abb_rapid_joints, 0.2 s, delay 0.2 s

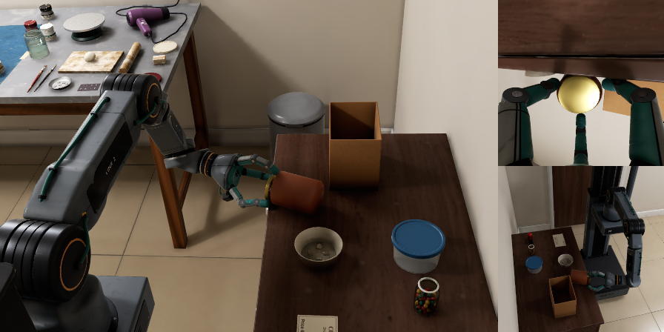R joints 7 77 76 -110 108 60, 534 -306 38, -34 -93 -12, 79 -36 50, 74, tips 0 -44 146, 38 22 146, -41 24 147. Torso joints 520. Camera -515 -436 921, 78 13 -61, 11 -99 -8
MoveAbsJ [7.4,77.5,76.2,-110.2,108.4,59.9], vmax, fine, tool0;
g_MoveTo 74.3;
Set_thumb [0.0,-44.1,146.3];
Set_index [38.1,22.1,146.3];
Set_middle [-41.1,23.5,146.8];
Set_torso [520.2];

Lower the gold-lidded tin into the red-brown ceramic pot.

MoveAbsJ [6.6,76.8,76.4,-108.7,107.7,59.6], vmax, fine, tool0;
g_MoveTo 72.0;
Set_thumb [0.0,-43.7,146.3];
Set_index [38.0,22.2,146.3];
Set_middle [-38.8,22.1,146.5];
